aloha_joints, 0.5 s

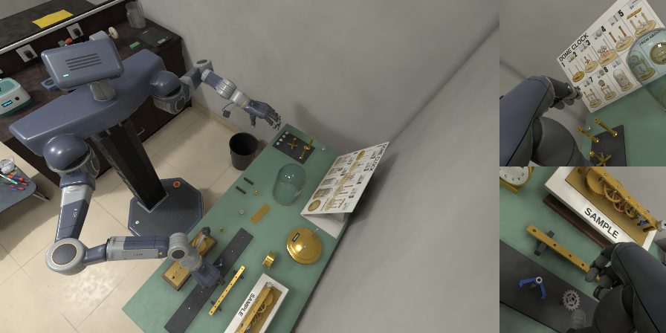R joints 37 85 -102 79 56 -53 56, 625 -180 60, 0 0 -100, 100 0 0, 23, tips 17 21 106, 17 73 107, 6 43 74, -10 40 66, -21 39 60. L joints 100 80 -71 125 52 -66 37, 438 419 258, 35 20 -91, -89 -21 -39, 96, tips 15 12 123, 21 -106 124, 4 -106 125, -13 -107 122, -28 -104 102. Torso joints 534. Base. Camera 780 -259 1108, -27 46 -85, 80 59 7
[1.748, 1.392, -1.234, 2.182, 0.904, -1.149, 0.649, 1.00, 0.015, 0.012, 0.123, 0.021, -0.106, 0.124, 0.004, -0.106, 0.125, -0.013, -0.107, 0.122, -0.028, -0.104, 0.102, 0.651, 1.481, -1.774, 1.373, 0.984, -0.921, 0.975, 0.23, 0.017, 0.021, 0.106, 0.017, 0.073, 0.107, 0.006, 0.043, 0.074, -0.010, 0.040, 0.066, -0.021, 0.039, 0.060, 0.534, 0.000, 0.000, 0.000]

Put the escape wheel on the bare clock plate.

[1.748, 1.391, -1.234, 2.182, 0.903, -1.149, 0.649, 1.00, 0.015, 0.012, 0.123, 0.021, -0.106, 0.124, 0.004, -0.106, 0.125, -0.013, -0.107, 0.122, -0.028, -0.104, 0.102, 0.644, 1.424, -1.797, 1.342, 0.927, -0.886, 0.988, 0.24, 0.017, 0.020, 0.106, 0.017, 0.073, 0.107, 0.006, 0.043, 0.075, -0.010, 0.040, 0.067, -0.021, 0.039, 0.060, 0.534, 0.000, 0.000, 0.000]
